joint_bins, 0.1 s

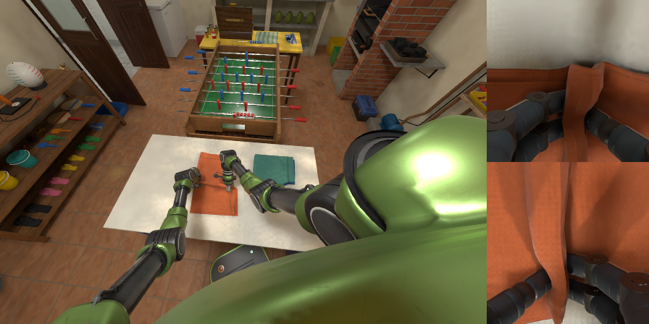R joints -6 22 51 22 -105 35, 524 -147 20, 1 0 -100, 87 -49 1, 4, tips 0 -19 144, 12 3 146, -12 2 146. L joints -18 22 50 13 -34 160, 622 29 20, -1 1 -100, 87 -49 -1, 5, tips 0 18 145, 12 -5 147, -12 -3 146. Torso joints 776. Base. Head -26 57. Camera 111 -46 968, 48 -23 -85, -44 -90 0

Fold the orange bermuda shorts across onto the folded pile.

126 124 137 126 126 131 0 128 128 128 128 128 128 128 128 128 129 125 134 131 126 127 0 128 128 128 128 128 128 128 128 128 128 128 128 128 128 128
